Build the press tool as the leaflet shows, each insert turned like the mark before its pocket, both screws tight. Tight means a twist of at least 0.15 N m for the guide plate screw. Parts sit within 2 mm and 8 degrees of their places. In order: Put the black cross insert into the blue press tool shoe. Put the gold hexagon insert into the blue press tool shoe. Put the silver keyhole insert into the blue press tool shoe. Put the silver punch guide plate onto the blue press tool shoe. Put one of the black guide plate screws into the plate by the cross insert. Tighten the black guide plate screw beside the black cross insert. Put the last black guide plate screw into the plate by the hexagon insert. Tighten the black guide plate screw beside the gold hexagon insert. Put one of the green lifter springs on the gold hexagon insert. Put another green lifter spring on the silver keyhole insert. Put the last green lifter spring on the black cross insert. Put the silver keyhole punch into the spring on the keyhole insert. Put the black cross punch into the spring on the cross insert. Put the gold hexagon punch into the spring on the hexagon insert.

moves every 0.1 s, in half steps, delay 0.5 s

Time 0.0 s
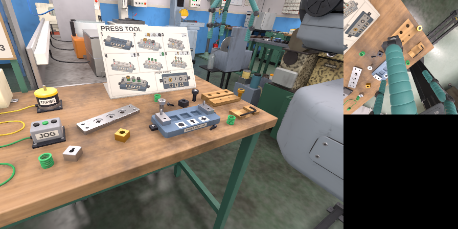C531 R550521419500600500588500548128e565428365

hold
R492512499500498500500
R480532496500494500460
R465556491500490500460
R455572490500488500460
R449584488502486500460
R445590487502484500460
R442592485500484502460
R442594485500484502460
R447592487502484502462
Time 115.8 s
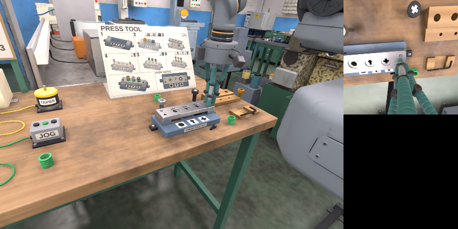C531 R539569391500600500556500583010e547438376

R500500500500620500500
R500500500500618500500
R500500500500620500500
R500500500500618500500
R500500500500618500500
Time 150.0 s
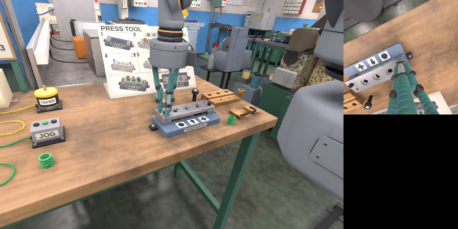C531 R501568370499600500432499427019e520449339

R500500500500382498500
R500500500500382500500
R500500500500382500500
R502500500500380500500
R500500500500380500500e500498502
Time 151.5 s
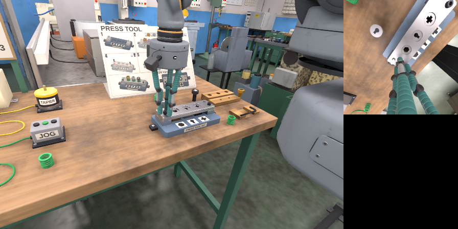C531 R501568370500600500592500540019e518445343

R500500500500382500500
R500500500500380500500e500498504
R500500500500380500500
R500500500500382500500
R500500502502382500500
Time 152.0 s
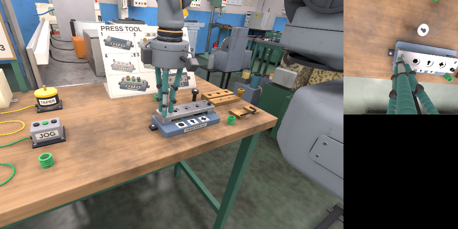C531 R501568370500600500504500600019e518443347

R500500502500382500500
R500500500500380500500
R500500498500390500488
R500500500500430500500
R500500500500476500500
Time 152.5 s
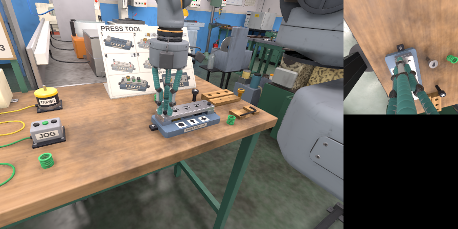C531 R501568370500600500412500547019e518442349

hold
hold
hold
hold
hold
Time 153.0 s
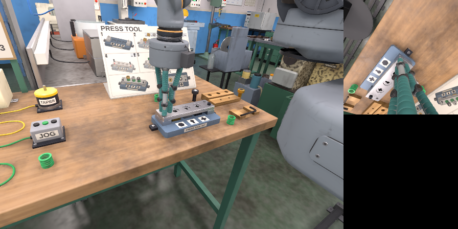C531 R501568370500600500407500462013e517441352

R500500500500550500500
R500500500500600500500
R500500500500620500500
R500500500500620500500
R500500502500618500500e501506484
R500500502500620500500
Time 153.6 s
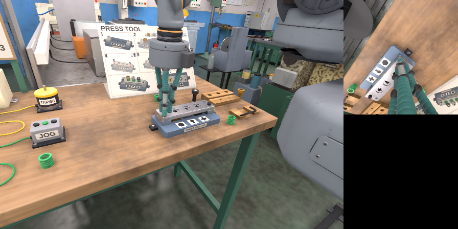C531 R501568370500600500403500476012e517441351

R500500500500618502500
R500500502500618502500
R500500502498618500500
R500500502500618500500
R500500502500620500500
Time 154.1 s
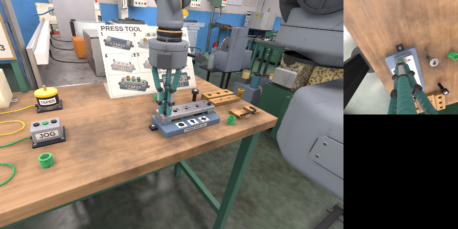C531 R501568370500600500428500570012e517442349

R500500502500620500500
R500500502500620500500
R500500502500618502500e507508483
R500500502502618502500
R500500500502618500500
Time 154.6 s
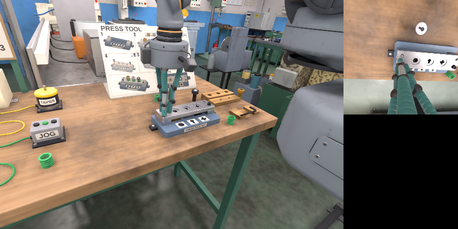C531 R501568370500600500542500591012e518444346

R500500502500618500500
R500500502500620500500
R500500502500620500500
R500500502500618500500
R500500502500618500500
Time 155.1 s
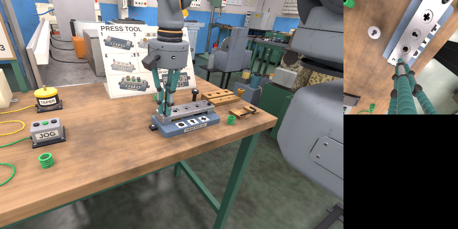C531 R501568370500600500599500513012e518445343

R500500500500620500500
R500500500500620500500
R500500500500620500500
R500500502500618500500e505512486
R500500502500610500510
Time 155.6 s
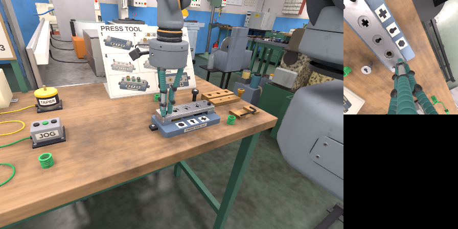C531 R501568370500600499555500416012e519447341

R500500500502568500507
R500500500500524500500
hold
R500500500500490500500
R500500498500448500500
